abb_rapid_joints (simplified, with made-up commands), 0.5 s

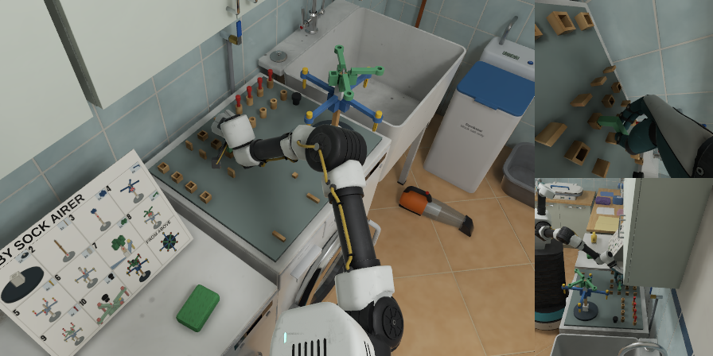R joints -38 127 81 60 -30 54, 564 -654 923, -13 -53 -84, 97 -25 0, 10, tips 15 35 124, 24 60 125, 6 59 125, -9 41 61, -21 40 56. Torso joints 232. Base. Camera 97 148 1901, 25 -56 -79, -91 -40 0
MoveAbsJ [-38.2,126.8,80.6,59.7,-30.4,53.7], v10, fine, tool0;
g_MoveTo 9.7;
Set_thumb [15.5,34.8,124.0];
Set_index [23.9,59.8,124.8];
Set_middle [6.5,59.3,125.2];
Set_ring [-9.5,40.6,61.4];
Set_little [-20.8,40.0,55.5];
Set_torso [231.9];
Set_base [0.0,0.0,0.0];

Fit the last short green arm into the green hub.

MoveAbsJ [-23.3,128.1,88.7,77.5,-34.8,28.5], v200, fine, tool0;
g_MoveTo 0.0;
Set_thumb [16.1,45.1,120.9];
Set_index [22.9,56.0,123.9];
Set_middle [6.0,54.2,123.3];
Set_ring [-10.1,41.0,58.0];
Set_little [-20.9,40.4,53.2];
